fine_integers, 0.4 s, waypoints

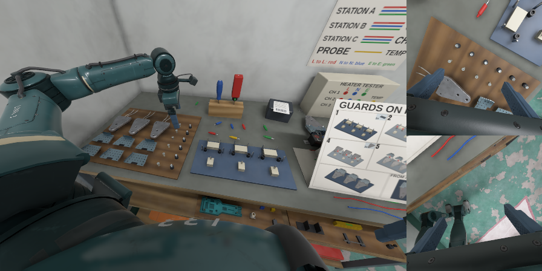R 346 -319 110, 0 0 -100, 0 -100 0, 110. L 454 363 140, 13 0 -99, -83 -55 -11, 110. Base. Head 29 43. Camera 102 41 461, 64 36 -68, 49 -87 0
34606,-31949,10956,-31411,21,-23,11000,45411,36283,14039,-27087,14518,-1681,11000,0,0,0,5132,7507

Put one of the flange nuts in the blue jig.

34592,-31962,10934,-31414,17,-21,11000,42752,38941,13231,-28360,13196,-217,11000,3,-1,0,5128,7508
